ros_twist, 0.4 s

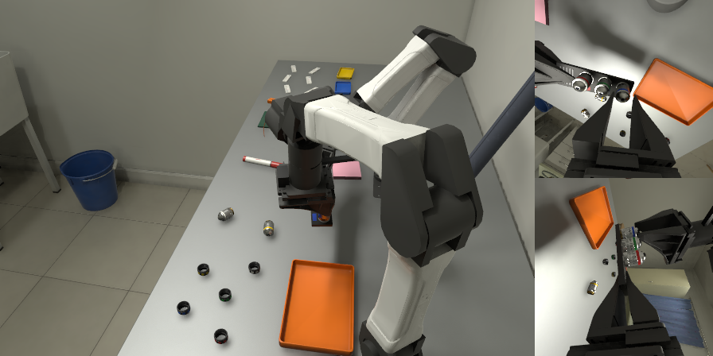R 222 -69 134, 25 94 -23, -4 24 97, 7. L 196 37 154, 3 -25 -97, -26 93 -25, 31. Camera 153 681 687, 19 -79 -59, -98 -22 -3

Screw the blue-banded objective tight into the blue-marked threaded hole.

right_twist: {linear: {x: 0.000, y: 0.000, z: 0.000}, angular: {x: 0.00, y: 0.00, z: 0.00}}
right_gripper: {position: 0.000}
left_twist: {linear: {x: 0.006, y: -0.006, z: -0.020}, angular: {x: -0.05, y: 0.39, z: 1.54}}
left_gripper: {position: 0.031}
